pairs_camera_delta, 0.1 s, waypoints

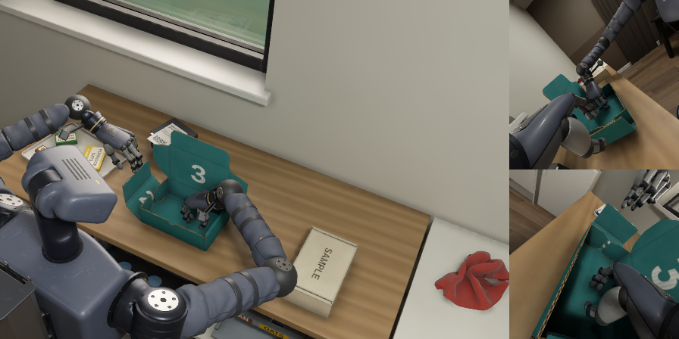R -177 161 1766, -8 71 70, -81 -45 36, 27, tips 15 29 123, 24 71 124, 6 71 125, -10 41 64, -21 39 58. L -377 -9 1726, 24 79 57, -88 -7 48, 43, tips 15 -18 125, 24 -76 126, 6 -76 125, -10 -40 66, -21 -39 60. Base. Camera 2160, 8 -71 -70

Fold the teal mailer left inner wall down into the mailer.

R: position x=+2 y=+12 z=+10 rotation rx=-0.9 ry=+0.4 rz=-0.5 grip=+7 thumb thumb_x=+0 thumb_y=-6 thumb_z=+1 index index_x=+0 index_y=+1 index_z=+1 middle middle_x=+0 middle_y=+0 middle_z=+1 ring ring_x=+0 ring_y=+0 ring_z=-1 little little_x=+0 little_y=+0 little_z=+0 | L: position x=-27 y=-1 z=+34 rotation rx=-2.6 ry=+4.0 rz=-4.3 grip=+8 thumb thumb_x=+0 thumb_y=+3 thumb_z=+0 index index_x=+0 index_y=-3 index_z=+0 middle middle_x=+0 middle_y=-3 middle_z=+0 ring ring_x=+0 ring_y=+0 ring_z=-1 little little_x=+0 little_y=+0 little_z=+0 | base forward=+0 left=+0 turn_left=+0.0
